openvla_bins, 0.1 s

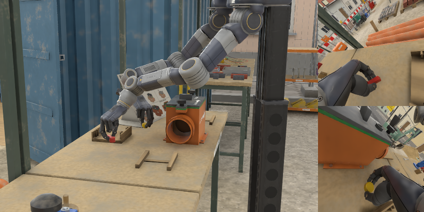R -64 83 1858, 0 98 21, 60 17 -78, 25, tips 16 26 124, 23 67 125, 6 66 125, -10 41 57, -22 41 52. L -207 127 1666, 0 98 21, 86 -10 50, 9, tips 15 -35 125, 24 -58 126, 6 -59 125, -10 -43 56, -22 -41 51. Base. Camera 544, 0 -98 -21

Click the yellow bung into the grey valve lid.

130 123 126 128 130 128 27 128 128 128 128 128 128 128 128 128 128 128 128 128 128 128 130 124 125 128 131 129 0 128 128 128 128 128 128 128 128 128 128 128 128 128 128 128 128 128 128
